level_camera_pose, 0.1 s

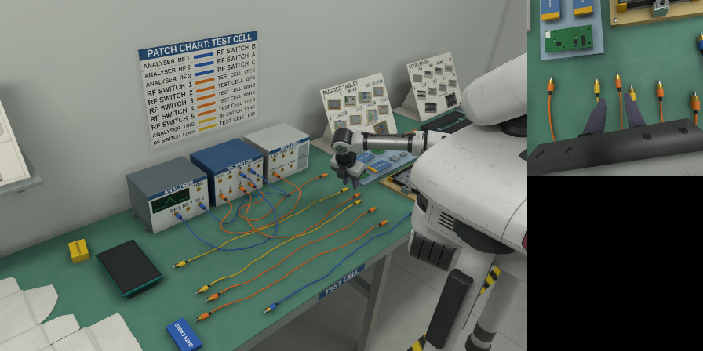R 327 792 1241, 28 91 31, 73 0 -68, 31. Base. Camera 1666, 1 52 85, 100 -2 0
R582698560528591531573500432031 B500500500

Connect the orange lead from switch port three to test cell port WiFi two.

R587701562529591530572500431031
